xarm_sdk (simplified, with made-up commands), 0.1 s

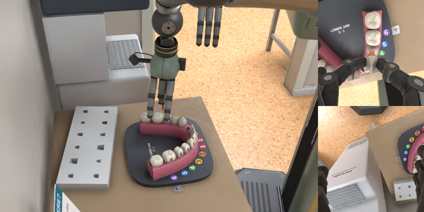R 336 -1 271, 0 0 -100, 0 100 0, 126, tips 0 -75 145, 23 74 147, 0 74 147, -23 74 147. L 444 186 146, 2 0 -100, -6 -100 0, 11, tips 0 16 144, 23 -78 145, 0 -13 146, -23 -78 145. Camera 364 1017 790, 9 -77 -63, -99 -12 2
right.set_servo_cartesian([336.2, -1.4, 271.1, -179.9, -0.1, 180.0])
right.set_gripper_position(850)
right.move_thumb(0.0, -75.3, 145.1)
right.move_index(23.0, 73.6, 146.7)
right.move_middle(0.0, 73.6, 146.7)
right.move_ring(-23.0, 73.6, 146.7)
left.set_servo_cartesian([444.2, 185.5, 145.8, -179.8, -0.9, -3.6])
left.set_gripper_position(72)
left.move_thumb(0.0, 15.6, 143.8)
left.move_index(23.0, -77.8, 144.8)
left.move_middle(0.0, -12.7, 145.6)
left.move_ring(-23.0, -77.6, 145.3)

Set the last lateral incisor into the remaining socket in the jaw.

right.set_servo_cartesian([336.3, -1.5, 271.0, -179.9, -0.1, 180.0])
left.set_servo_cartesian([404.5, 197.4, 143.9, -179.9, -0.3, -25.1])
left.set_gripper_position(0)
left.move_thumb(0.0, -5.9, 133.1)
left.move_index(23.0, -77.4, 144.9)
left.move_middle(0.0, 19.8, 126.8)
left.move_ring(-23.0, -77.4, 145.2)
